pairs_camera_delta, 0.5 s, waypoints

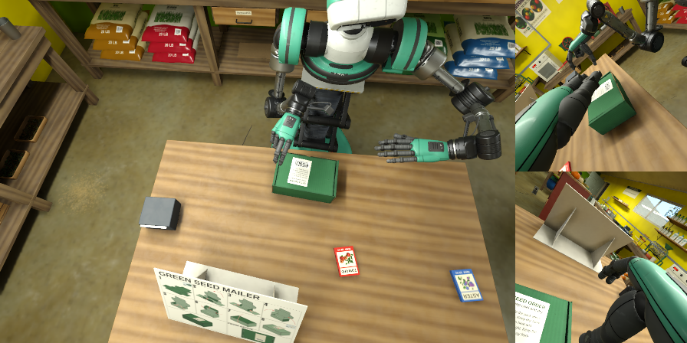R 91 -64 902, -16 72 68, -42 57 -70, 84, tips 15 -3 124, 24 96 125, 6 96 125, -10 40 66, -21 39 60. L 484 -48 862, -24 34 91, 95 28 15, 29, tips 55 -104 75, 27 -143 97, 5 -153 102, -18 -145 98, -40 -123 85. Base. Camera 1778, -4 -41 -91

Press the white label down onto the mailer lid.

R: position x=-1 y=-1 z=+1 grip=+1 thumb thumb_x=+0 thumb_y=+0 thumb_z=+0 index index_x=+0 index_y=+0 index_z=+0 middle middle_x=+0 middle_y=+0 middle_z=+0 ring ring_x=+0 ring_y=+0 ring_z=-1 little little_x=+0 little_y=+0 little_z=+0 | L: position x=+5 y=+0 z=-2 rotation rx=+0.2 ry=+0.3 rz=-0.1 grip=-1 thumb thumb_x=+0 thumb_y=+0 thumb_z=+0 index index_x=+0 index_y=+0 index_z=+0 middle middle_x=+0 middle_y=+0 middle_z=+0 ring ring_x=+1 ring_y=+1 ring_z=+1 | base forward=+0 left=+0 turn_left=+0.0
